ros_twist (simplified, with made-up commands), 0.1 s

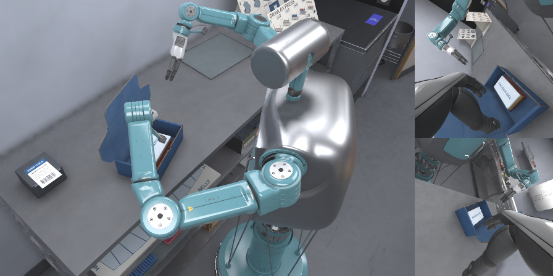R 516 -302 232, 34 2 -94, -12 99 -3, 96, tips 15 -12 123, 21 105 124, 4 105 126. L 501 67 231, 34 2 -94, 3 100 3, 64, tips 15 -7 125, 21 -86 125, 5 -86 125. Base. Camera 133 770 1040, 15 -67 -73, -97 -23 2

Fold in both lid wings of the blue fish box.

right_twist: {linear: {x: 0.000, y: 0.000, z: 0.000}, angular: {x: 0.00, y: 0.00, z: 0.00}}
right_gripper: {position: 0.096}
right_thumb: {thumb_x: 0.000, thumb_y: 0.000, thumb_z: 0.000}
right_index: {index_x: 0.000, index_y: 0.000, index_z: 0.000}
right_middle: {middle_x: 0.000, middle_y: 0.000, middle_z: 0.000}
left_twist: {linear: {x: 0.000, y: 0.000, z: 0.000}, angular: {x: 0.00, y: 0.00, z: 0.00}}
left_gripper: {position: 0.064}
left_thumb: {thumb_x: 0.000, thumb_y: 0.000, thumb_z: 0.000}
left_index: {index_x: 0.000, index_y: 0.000, index_z: 0.000}
left_middle: {middle_x: 0.000, middle_y: 0.000, middle_z: 0.000}
cmd_vel: {linear: {x: 0.034, y: 0.284}, angular: {z: -0.24}}
